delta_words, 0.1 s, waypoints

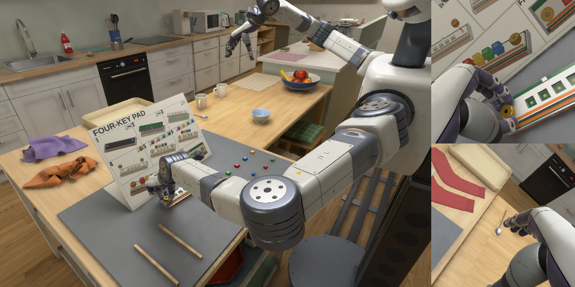R 93 232 1065, 0 100 0, -83 0 56, 96, tips 15 -12 123, 21 106 124, 4 106 125, -13 107 122, -28 104 102. L -183 587 605, 0 100 1, 72 1 -69, 16, tips 18 -31 124, 24 -64 126, 5 -61 125, -10 -41 57, -22 -41 52. Base. Camera 633, -1 53 85, 100 3 0

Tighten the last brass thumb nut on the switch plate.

R away 1 L right 1 ccw 21 open 9t498505500i500496500m501494500r500500504l501501505 B500500500
